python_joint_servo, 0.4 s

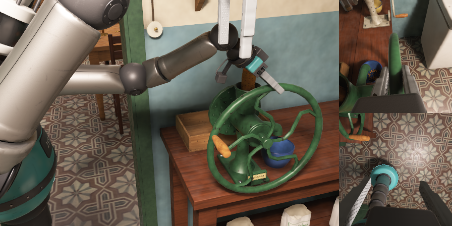R joints 143 6 -137 40 -30 111 -157, 439 -107 584, 0 0 -100, 0 -100 0, 80. L joints 74 12 -38 63 25 -81 26, 681 115 378, 72 1 -69, -1 -100 -2, 20. Torso joints 330. Camera 195 -621 743, 21 86 -46, 97 -25 -3
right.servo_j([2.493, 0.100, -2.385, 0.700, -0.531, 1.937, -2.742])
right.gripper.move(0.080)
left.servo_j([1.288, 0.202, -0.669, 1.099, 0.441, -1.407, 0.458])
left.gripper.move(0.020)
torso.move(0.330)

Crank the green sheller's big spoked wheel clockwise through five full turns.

right.servo_j([2.501, 0.104, -2.383, 0.714, -0.529, 1.933, -2.736])
left.servo_j([1.226, 0.241, -0.672, 1.236, 0.416, -1.438, 0.508])
left.gripper.move(0.046)
